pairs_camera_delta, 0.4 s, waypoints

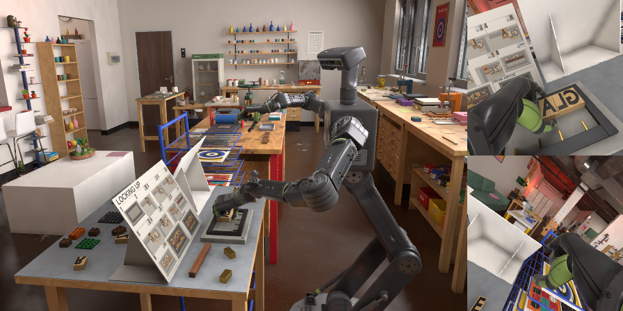R 47 -143 1795, -48 84 24, -87 -49 -5, 37, tips 15 11 124, 15 82 126, 6 44 74, -10 40 66, -22 40 59. L -37 235 1467, -9 77 63, 98 19 -9, 37, tips 15 -11 125, 15 -82 126, 6 -43 74, -10 -40 66, -21 -39 59. Base. Camera 657, -2 -96 -26

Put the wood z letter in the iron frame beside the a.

R: position x=+0 y=+0 z=+0 grip=+1 thumb thumb_x=+0 thumb_y=+0 thumb_z=+0 index index_x=+0 index_y=+1 index_z=+0 middle middle_x=+0 middle_y=+0 middle_z=+0 ring ring_x=+0 ring_y=+0 ring_z=+0 little little_x=+1 little_y=+0 little_z=-1 | L: position x=-2 y=-113 z=-31 grip=+5 thumb thumb_x=+0 thumb_y=+4 thumb_z=+0 index index_x=+0 index_y=-4 index_z=+0 middle middle_x=-1 middle_y=+0 middle_z=+0 ring ring_x=+0 ring_y=+0 ring_z=+0 little little_x=+0 little_y=+0 little_z=+0 | base forward=+0 left=+0 turn_left=+0.0
